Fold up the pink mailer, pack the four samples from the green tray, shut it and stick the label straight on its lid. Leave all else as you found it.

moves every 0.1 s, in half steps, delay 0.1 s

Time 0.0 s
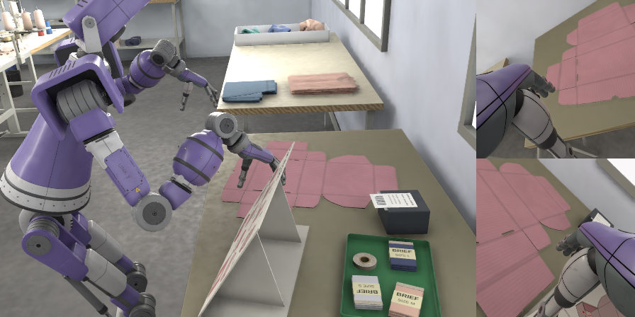C526 R507671558500600500598500521096t515488623i521606624m504606625r487607622e437664512 L458644656500600500402500479096t515512623i521394624m504394625r487393622e383638686

hold
B500501500
B500503499
B500507497
B500511495
B499515494
B499518493
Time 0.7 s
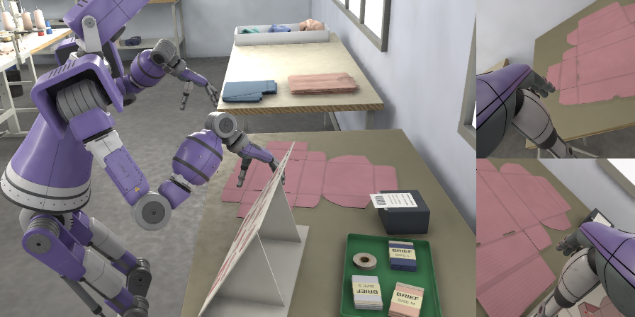C526 R507671560500600500598500520096t515488623i521606624m504606625r487607622e436664514 L458644658500600500402500480096t515512623i521394624m504394625r487393622e383638689

B499521491
B500524490
B500527489
B500529488
B499531487
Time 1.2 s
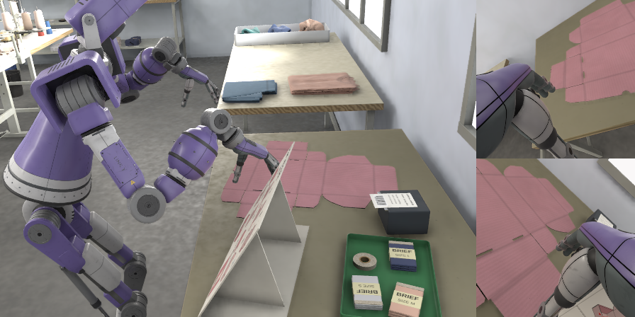C526 R504671567500600500599500517096t515488623i521606624m504606625r487607622e431664524 L458644666500600500401500483096t515512623i521394624m504394625r487393622e384638700

B499534485
B499536485
B499537485
B500537485
B500538484
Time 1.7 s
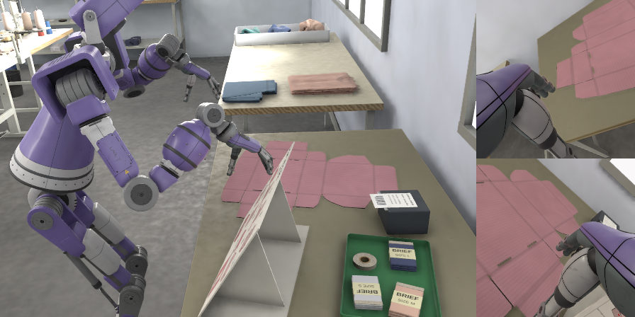C526 R499671578500600500599500512096t515488623i521606624m504606625r487607622e424664539 L459645680500600500401500488096t515512623i521394624m504394625r487393622e387638717

B499539483
B499539483
B499539484
B499540484
B500539484
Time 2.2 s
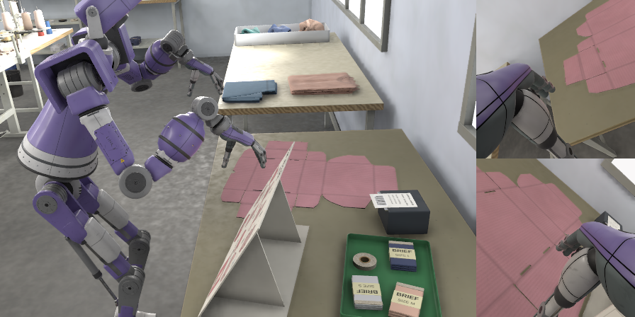C526 R495671591500600500600500506096t515488623i521606624m504606625r487607622e418664556 L461644695500600500400500494096t515512623i521394624m504394625r487393622e391638736

B500538484
B499535485
B499534486
B499531487
B500530487
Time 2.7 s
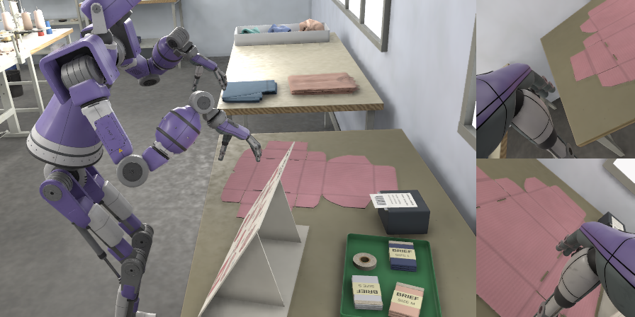C526 R492671604500600500600500500096t515488623i521606624m504606625r487607622e413664573 L464644710500600500400500500096t515512623i521394624m504394625r487393622e397638755

B500527488
B499525490
B499522491
B500518492
B500515494
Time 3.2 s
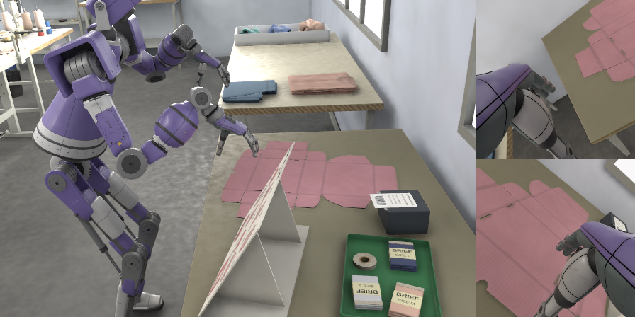C526 R490671613500600500600500496096t515488623i521606624m504606625r487607622e410664586 L467645720500600500400500504096t515512623i521394624m504394625r487393622e401638768

B500511496
B499508497
B499504498
hold
hold
